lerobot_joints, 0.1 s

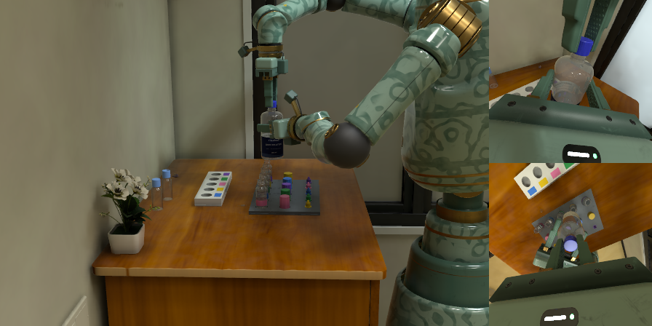R joints 115 14 -112 87 -97 88 -133, 503 -44 261, 0 0 -100, -10 -100 0, 24. L joints 48 30 -77 109 -22 -35 -93, 503 -45 193, 70 -70 -13, -70 -71 0, 59. Torso joints 312. Base. Camera 143 1578 520, 25 -93 -25, -97 -26 -2
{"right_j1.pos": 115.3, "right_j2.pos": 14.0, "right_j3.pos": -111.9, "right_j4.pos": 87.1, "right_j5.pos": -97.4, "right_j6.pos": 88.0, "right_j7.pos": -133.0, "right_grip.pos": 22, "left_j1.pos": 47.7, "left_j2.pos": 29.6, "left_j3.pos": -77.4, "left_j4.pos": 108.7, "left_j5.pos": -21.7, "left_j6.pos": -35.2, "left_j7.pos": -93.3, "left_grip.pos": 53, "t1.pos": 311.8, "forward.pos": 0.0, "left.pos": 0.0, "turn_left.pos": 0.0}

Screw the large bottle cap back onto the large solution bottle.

{"right_j1.pos": 115.0, "right_j2.pos": 14.0, "right_j3.pos": -112.0, "right_j4.pos": 87.2, "right_j5.pos": -97.6, "right_j6.pos": 87.8, "right_j7.pos": -132.8, "right_grip.pos": 13, "left_j1.pos": 48.0, "left_j2.pos": 29.7, "left_j3.pos": -77.6, "left_j4.pos": 109.1, "left_j5.pos": -21.0, "left_j6.pos": -35.6, "left_j7.pos": -93.5, "left_grip.pos": 49, "t1.pos": 311.9, "forward.pos": 0.2, "left.pos": 0.0, "turn_left.pos": 0.0}
